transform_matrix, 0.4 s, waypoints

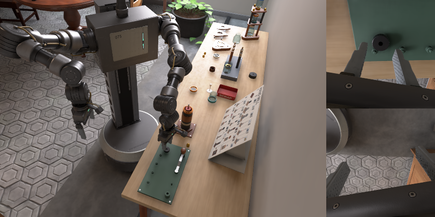R 458 -358 962, 0 0 -100, 83 -56 0, 110. L 601 -16 778, 0 0 -100, 43 -90 0, 43. Base. Camera 1209 -407 1764, -61 36 -70, 48 88 3
right matrix: 0.560 0.829 0.003 0.458 0.829 -0.560 0.000 -0.358 0.002 0.002 -1.000 0.962; gripper: 0.110
left matrix: 0.901 0.433 0.001 0.601 0.433 -0.901 -0.003 -0.016 0.000 0.003 -1.000 0.778; gripper: 0.043
base: 0.000 0.000 0.000

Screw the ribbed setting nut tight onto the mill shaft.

right matrix: 0.560 0.829 0.003 0.458 0.829 -0.560 0.000 -0.358 0.001 0.002 -1.000 0.962
left matrix: 0.902 0.432 0.000 0.602 0.432 -0.902 -0.003 -0.015 -0.001 0.003 -1.000 0.743
